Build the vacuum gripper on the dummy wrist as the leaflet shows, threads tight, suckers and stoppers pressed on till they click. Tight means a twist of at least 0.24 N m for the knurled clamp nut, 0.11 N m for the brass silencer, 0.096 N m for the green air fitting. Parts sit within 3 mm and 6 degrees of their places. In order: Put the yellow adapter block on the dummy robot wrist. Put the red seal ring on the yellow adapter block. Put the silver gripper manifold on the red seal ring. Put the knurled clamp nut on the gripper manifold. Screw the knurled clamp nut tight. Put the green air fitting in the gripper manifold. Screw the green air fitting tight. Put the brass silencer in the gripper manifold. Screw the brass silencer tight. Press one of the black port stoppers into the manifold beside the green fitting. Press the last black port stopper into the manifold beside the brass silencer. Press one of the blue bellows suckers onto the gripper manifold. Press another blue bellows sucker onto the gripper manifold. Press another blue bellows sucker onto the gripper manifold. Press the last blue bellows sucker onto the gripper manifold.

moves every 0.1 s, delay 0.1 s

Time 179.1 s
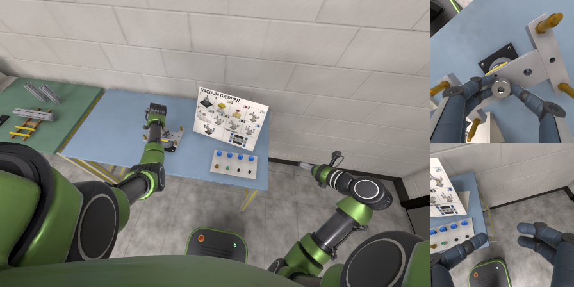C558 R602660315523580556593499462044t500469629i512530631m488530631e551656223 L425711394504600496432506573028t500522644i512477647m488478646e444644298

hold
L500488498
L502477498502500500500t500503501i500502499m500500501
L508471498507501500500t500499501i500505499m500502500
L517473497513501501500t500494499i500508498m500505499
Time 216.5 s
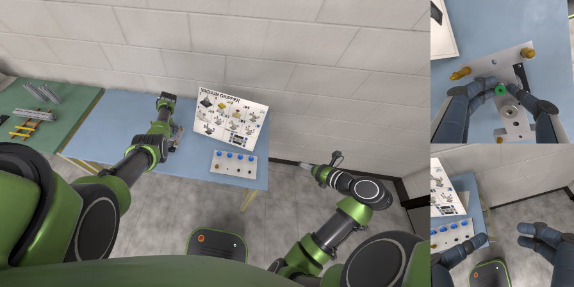C558 R602660314523580556593499462044t500469629i512530631m488530631e551656223 L438711390505600507443509418016t500517645i512483646m488484646e448628318

Lt500501500i500499500m500501500
Lt500490495i500508497m500507497
L500499499t500481490i500516494m500515494
Lt500480490i500516494m500515494
hold
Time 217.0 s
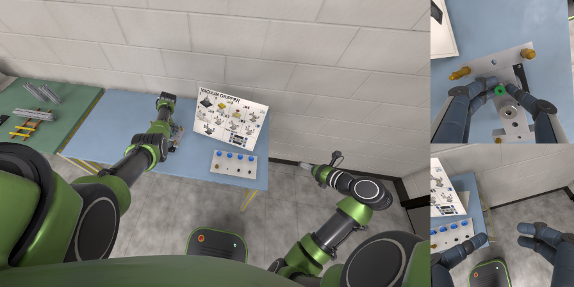C558 R602660314523580556593499462044t500469629i512530631m488530631e551656223 L438711390505600507444508418010t500514644i512485646m488486646e448627318

L500498499501506500500m500514494
L499498500501518500500
L499498501501535500500
L499499501500553500500
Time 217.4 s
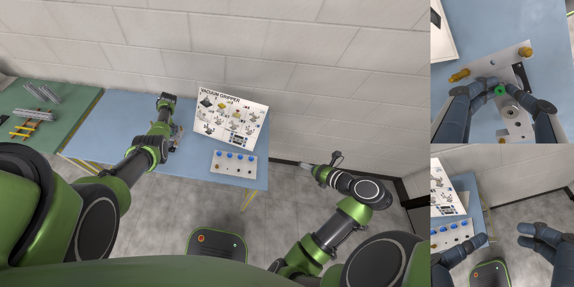C558 R602660314523580556593499462044t500469629i512530631m488530631e551656223 L438711390506600507436509424010t500513644i512486646m488487646e448628317

L499498502500567500500t500481491i500516494m500514494
L499498502500575501500t500478489i500518493m500516493
L499498502501572501500t500476487i500520491m500519491
L500498501501563502500t500474486i500521490
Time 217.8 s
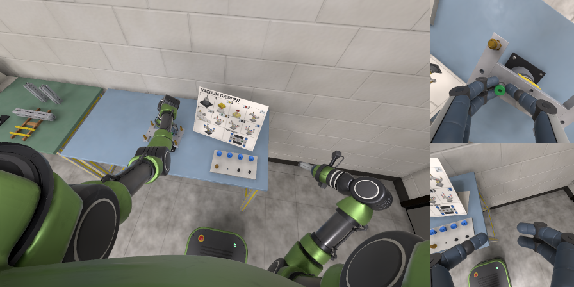C558 R602660315523580556593499462044t500469629i512530631m488530631e551656223 L438711391510599501402510483010t500513644i512486646m488487646e450635310

L500498500501552501500m500519491
L500498500501542501500t500480490i500517493m500515494
L500498500501535501500
L499498499501530501500t500477488i500519491m500516492
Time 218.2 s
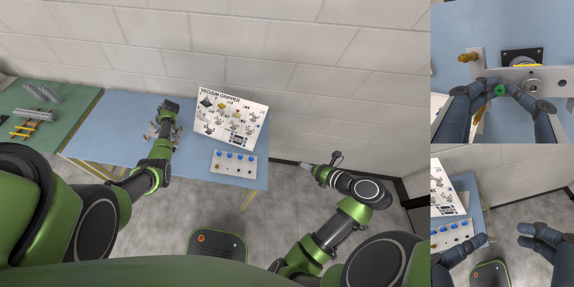C558 R602660315523580556593499462044t500469629i512530631m488530631e551656223 L438711392509600496408510539009t500513644i512486646m488488645e450641302

L499499499501528500500t500475486i500522490m500519491
L499499499501527500500
L499499498501522500500t500476487i500523489
L499500498500514500500t500480490
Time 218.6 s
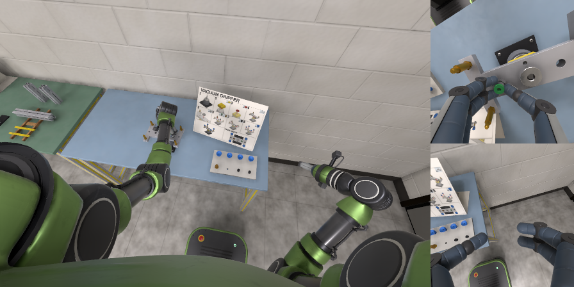C558 R602660315523580556593499462044t500469629i512530631m488530631e551656223 L437710392507600495425509565005t500509642i512485646m488489645e449644298

Lt500483492i500523489m500515493
hold
Lt500482491i500524488m500516492
hold
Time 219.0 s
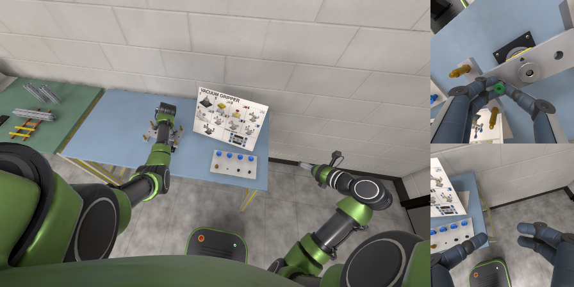C558 R602660315523580556593499462044t500469629i512530631m488530631e551656223 L438710392506600494431509572005t500509642i512485646m488490645e448644297

Lt500484493i500521491m500514494
Lt500494498i500508498m500505498
Lt500501500i500499501m500499500
Lt500502500i500498500m500498500
Lt500503500i500497500m500496500
Lt500504500i500497500m500496500
Li500497500m500496500
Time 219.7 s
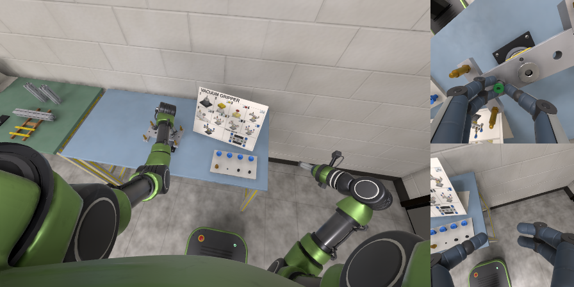C558 R602660315523580556593499462044t500469629i512530631m488530631e551656223 L437710393506600494431508572010t500512643i512482647m488488645e448644297

L499502496t500502500i500497500m500496500
hold
Li500501500m500497501
Li500501500m500497501
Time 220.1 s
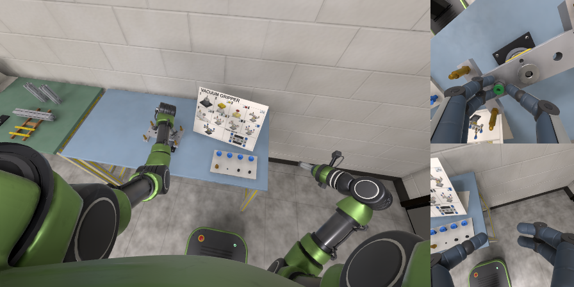C558 R602660315523580556593499462044t500469629i512530631m488530631e551656223 L437710392506600494431509572015t500514643i512479647m488485645e449645297

hold
hold
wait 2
L500499499500494500500
L500499499500487500500m500501501
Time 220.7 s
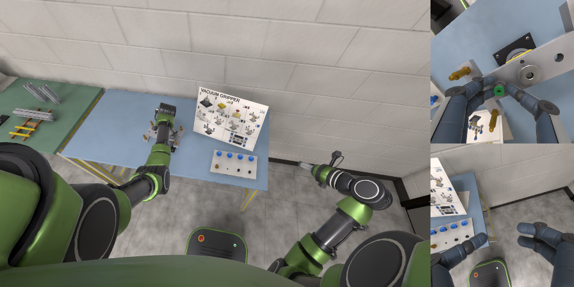C558 R602660315523580556593499462044t500469629i512530631m488530631e551656223 L437711392506600494431509571016t500514643i512480647m488483646e449645297

L500498499500477500500
L500499498500470500500m500502500
L500499498500470500500t500499500
L500500499500475500500m500502499
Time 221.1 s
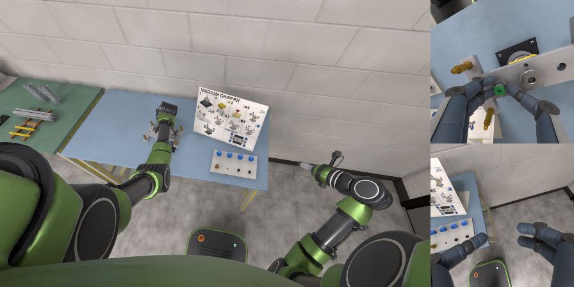C558 R602660315523580556593499462044t500469629i512530631m488530631e551656223 L437711392508600495418509556016t500515643i512480647m488482647e449643298

L500500499500484501500
L500500499500491501500t500506503i500504500m500499501
Li500505500
L500499498500499500500i500505500
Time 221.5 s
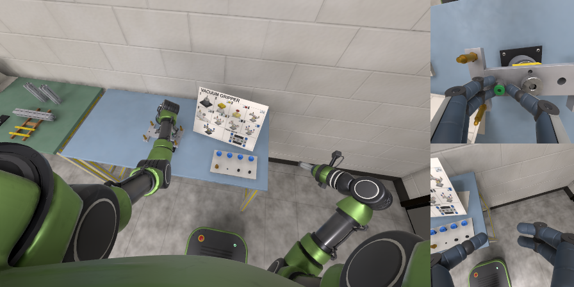C558 R602660315523580556593499462044t500469629i512530631m488530631e551656223 L437711392508600497407509537016t500515643i512480647m488483646e450642301

Li500505500
Lt500495498i500504498m500505498
Lt500483493i500512495m500513495
Lt500474487i500519491m500521491
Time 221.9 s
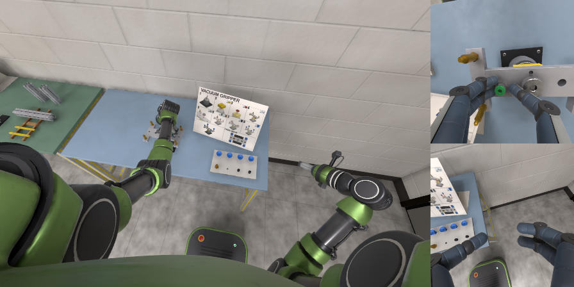C558 R602660315523580556593499462044t500469629i512530631m488530631e551656223 L438711391508600497407509536016t500518645i512485647m488484646e450642301

Lt500476487i500521490m500521491
L499499499500501500500t500482492i500517493m500516494
L499499499500506500500t500486494i500515494m500514495
L499499499500511500500
L499499499500515500500t500484493i500516493m500515494
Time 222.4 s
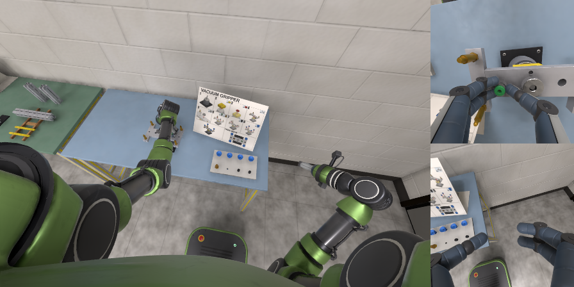C558 R602660315523580556593499462044t500469629i512530631m488530631e551656223 L437711391508600497408509537010t500513643i512486646m488486646e450642301

L499499499500516500500t500481491i500518492m500517493
L499499499500516500500t500479489i500521490m500519491
L499499499501516500500t500478488m500519491
L499500499501516500500i500522490
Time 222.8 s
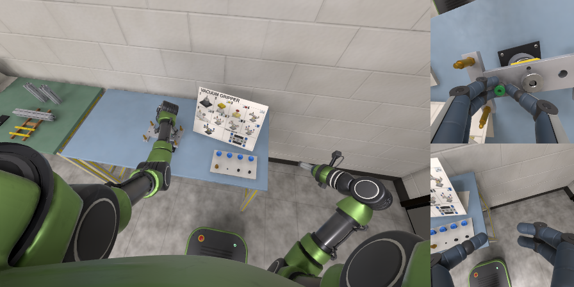C558 R602660315523580556593499462044t500469629i512530631m488530631e551656223 L437711392508600495415509551009t500513643i512486646m488487645e449643299

L499500498500515500500t500481491
L499501498500513500500t500486495i500519492m500515493
L499501498500511500500
hold
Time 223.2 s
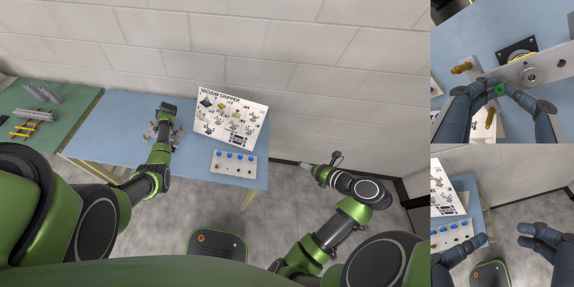C558 R602660315523580556593499462044t500469629i512530631m488530631e551656223 L437710392507600495424509564006t500510642i512486646m488489645e449644298

hold
hold
hold
Lt500490495i500514494m500511495
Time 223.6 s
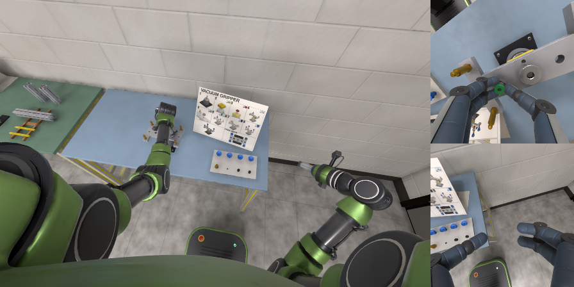C558 R602660315523580556593499462044t500469629i512530631m488530631e551656223 L437710392507600495428509568006t500511643i512486646m488488645e448644297

Lt500497499i500505499m500504499
Lt500501500i500499500m500499500
Lt500502500i500498500m500498500
Lt500503500i500497500m500496500
Lt500503500
Lt500503500i500498500m500496500
Li500498500
Lm500497501
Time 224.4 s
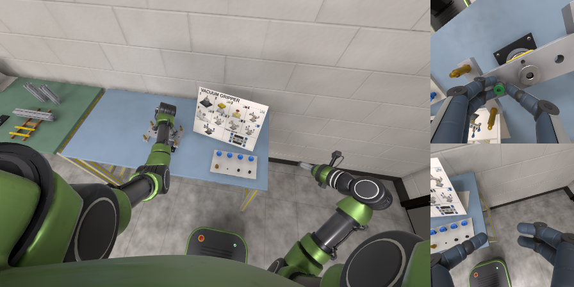C558 R602660315523580556593499462044t500469629i512530631m488530631e551656223 L437710392507600494428509569013t500514643i512483646m488486645e449644297

Lt500499500m500497501
Lt500499500
Li500501500
L500500499500501500500
hold
Lm500501500
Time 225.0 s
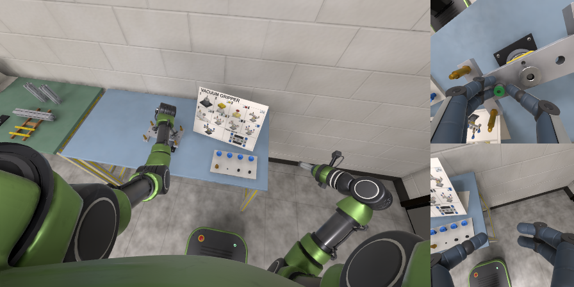C558 R602660315523580556593499462044t500469629i512530631m488530631e551656223 L437711392507600494428509569015t500515643i512482646m488482646e449645297

hold
L500493499
L500482499
L505474498504501501500t500508502i500494500m500495501
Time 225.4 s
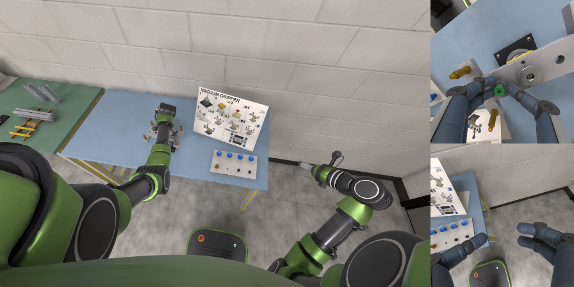C558 R602660315523580556593499462044t500469629i512530631m488530631e551656223 L437710392507600494428509569015t500515643i512482646m488482646e449645297

L514471498509502501500t500509502m500494501
L526476495515504502500t500509502i500494500
L536482491520506502500t500505501m500496500
L545490483522508501500t500503501
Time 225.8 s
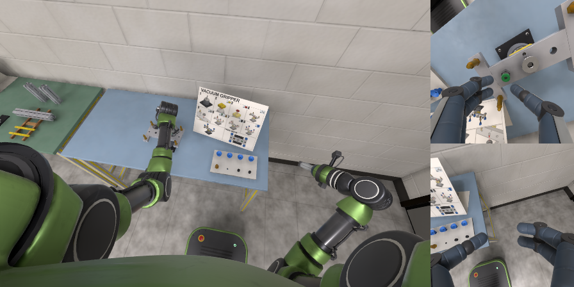C558 R602660315523580556593499462044t500469629i512530631m488530631e551656223 L441703391506600502430503571027t500522644i512477646m488478646e450647291

L552498475523509501500
L555505469521510500500
L557510464517511500500
L557514462512512499500
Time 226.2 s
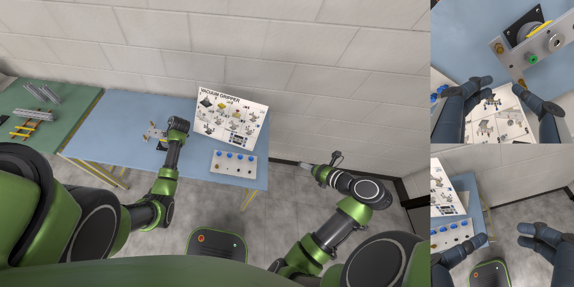C558 R602660315523580556593499462044t500469629i512530631m488530631e551656223 L458701385505596527437482576032t500525645i512476646m488476646e453654273

L557516460507513499500
L556518460501513500500
L555520460495513501500
L554521461490513502500
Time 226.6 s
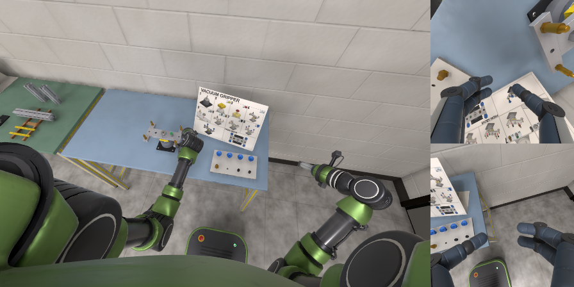C558 R602660315523580556593499462044t500469629i512530631m488530631e551656223 L476707373509594533448476582032t500525645i512476646m488476646e452656259

L553521462486513503500
L551521463482512504500
L547520466480512505500
L541519470479511505500
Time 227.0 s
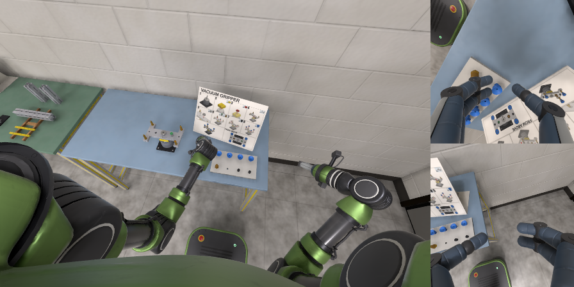C558 R602660315523580556593499462044t500469629i512530631m488530631e551656223 L493714361509598517461488591032t500525645i512476646m488476646e454656258

L534518475479510506500
L525518481483508505500
L515518488488505503500
L507515493
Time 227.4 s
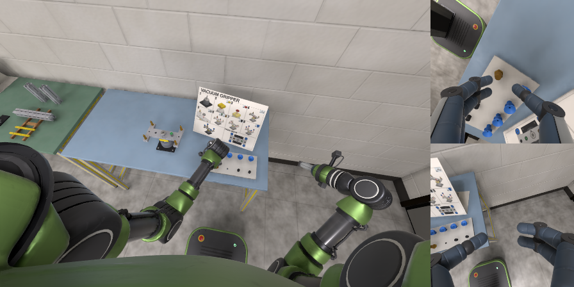C558 R602660315523580556593499462044t500469629i512530631m488530631e551656223 L503719353504600497470504595032t500525645i512476646m488476646e459655265

L502509496497501500500
L501504498499501500500
L500501499
hold
